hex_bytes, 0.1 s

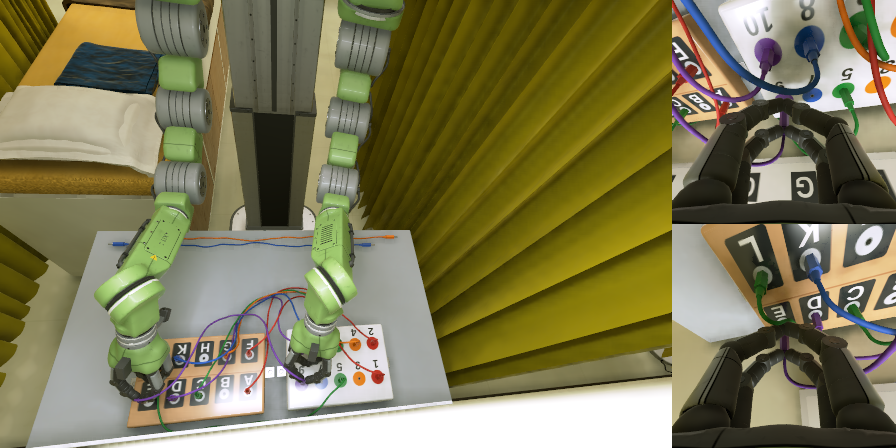R -260 755 56, -7 89 -46, 99 -1 -17, 0, tips 18 -4 145, 18 5 146, -18 8 147, -18 -7 147. L 54 736 91, -7 91 -41, 99 1 -16, 0, tips 18 3 144, 18 -6 145, -18 -8 146, -18 9 146. Base. Camera 851, 14 84 53, 99 -16 0

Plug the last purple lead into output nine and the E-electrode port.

80B7FC822800800800FED80080080080080080080080080080080080080980A823800800800FFE800800800800800800800800800800800800800800800
